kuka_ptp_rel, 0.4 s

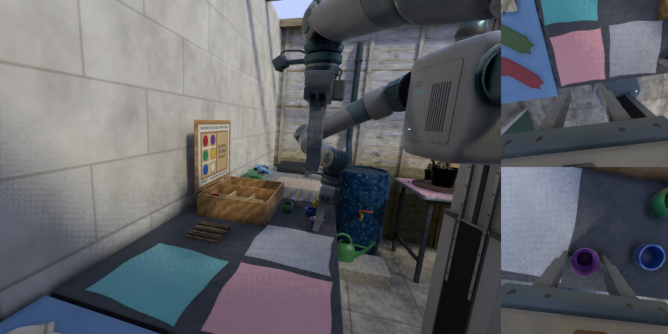R joints 59 42 -108 138 -144 88 -61, 354 -185 23, 17 -4 -98, -27 -96 0, 68. L joints 91 49 -80 126 -83 98 -118, 481 220 329, 0 0 -100, -27 -96 0, 59. Torso joints 810. Base. Camera 598 725 409, 2 -98 -19, -100 -3 4

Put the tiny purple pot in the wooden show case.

R: PTP_REL {A1 0.03, A2 0.09, A3 0.01, A4 0.09, A5 0.06, A6 0.01, A7 -0.02}
R: GRIP(60.0)
